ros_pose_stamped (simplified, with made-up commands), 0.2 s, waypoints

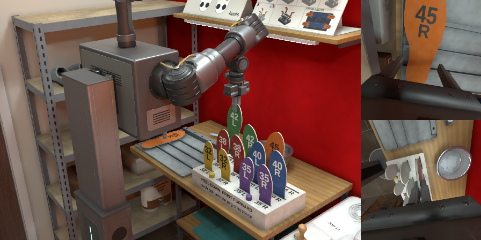R 564 -34 1070, 0 0 -100, 100 -6 0, 4. L 512 472 802, 0 0 -100, -13 -99 0, 89. Base. Camera -682 -1155 1722, 59 71 -39, 76 -65 -4
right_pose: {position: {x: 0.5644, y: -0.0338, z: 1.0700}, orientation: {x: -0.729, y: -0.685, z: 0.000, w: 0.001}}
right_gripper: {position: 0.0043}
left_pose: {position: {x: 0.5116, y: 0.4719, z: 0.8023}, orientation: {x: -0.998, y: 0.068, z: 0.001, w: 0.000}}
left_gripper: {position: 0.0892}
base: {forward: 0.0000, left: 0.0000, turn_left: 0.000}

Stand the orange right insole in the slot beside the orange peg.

right_pose: {position: {x: 0.5669, y: -0.0342, z: 1.0647}, orientation: {x: -0.729, y: -0.685, z: 0.000, w: 0.002}}
right_gripper: {position: 0.0003}
left_pose: {position: {x: 0.5112, y: 0.4721, z: 0.7974}, orientation: {x: -0.998, y: 0.068, z: 0.001, w: 0.001}}
